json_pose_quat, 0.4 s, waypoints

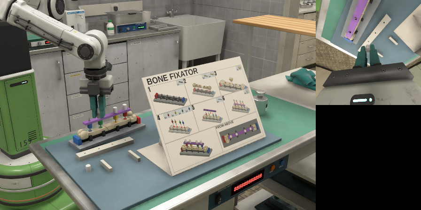R 737 -100 145, 1 -1 -100, 80 60 0, 14. Base. Camera 1583 -734 599, -63 68 -38, 73 68 0
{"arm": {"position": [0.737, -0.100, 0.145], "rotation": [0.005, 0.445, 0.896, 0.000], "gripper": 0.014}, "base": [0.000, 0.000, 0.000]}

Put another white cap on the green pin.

{"arm": {"position": [0.678, -0.052, 0.144], "rotation": [0.001, 0.312, 0.950, -0.002], "gripper": 0.000}}
